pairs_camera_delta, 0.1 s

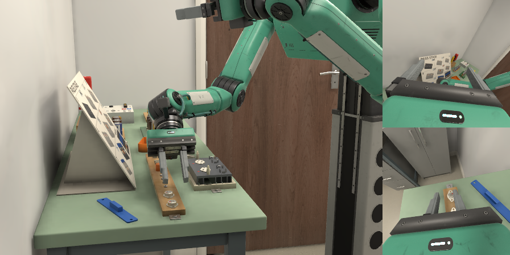R -35 109 1011, 13 78 -61, -99 5 -15, 34. L 21 -244 937, -73 -7 68, 66 -34 67, 110. Base. Camera 388, -1 -98 -21

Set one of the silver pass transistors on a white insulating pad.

R: position x=-8 y=+19 z=-15 rotation rx=+0.1 ry=-0.8 rz=-0.1 | L: position x=+0 y=+0 z=+0 rotation rx=-0.1 ry=+0.0 rz=+0.1 | base forward=+0 left=+0 turn_left=+0.0
